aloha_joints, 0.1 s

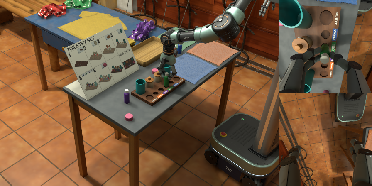R joints -38 79 125 59 -66 -52, 293 -398 205, 0 0 -100, 0 100 0, 126, tips 0 -75 146, 12 74 147, -12 74 147. L joints -19 54 83 56 -67 -1, 317 553 89, 0 0 -100, -100 -9 0, 19, tips 0 19 145, 12 -18 147, -12 -18 146. Torso joints 862. Base. Camera -703 1699 1117, 59 -54 -60, -67 -74 1
[-0.329, 0.939, 1.444, 0.980, -1.168, -0.023, 0.15, 0.000, 0.019, 0.145, 0.012, -0.018, 0.147, -0.012, -0.018, 0.146, -0.655, 1.371, 2.182, 1.021, -1.150, -0.908, 1.00, 0.000, -0.075, 0.146, 0.012, 0.074, 0.147, -0.012, 0.074, 0.147, 0.862, 0.000, 0.000, 0.000]

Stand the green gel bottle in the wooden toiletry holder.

[-0.324, 0.935, 1.436, 0.978, -1.168, -0.029, 0.04, 0.000, 0.009, 0.142, 0.012, -0.010, 0.144, -0.012, -0.011, 0.144, -0.655, 1.371, 2.182, 1.021, -1.150, -0.908, 1.00, 0.000, -0.075, 0.146, 0.012, 0.074, 0.147, -0.012, 0.074, 0.147, 0.862, 0.000, 0.000, 0.000]
